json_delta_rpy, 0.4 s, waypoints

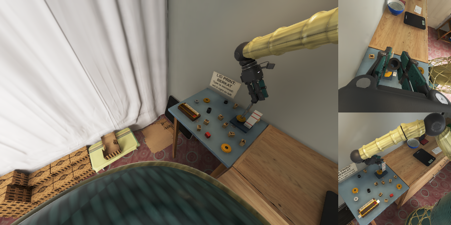R 751 6 232, -14 -69 -71, -98 20 1, 26. Camera 110 52 598, 51 45 -74, 66 -75 0

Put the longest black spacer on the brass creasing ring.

{"arm": {"position": {"x": 0.0, "y": 0.9, "z": -66.9}, "grip": 0.15}}
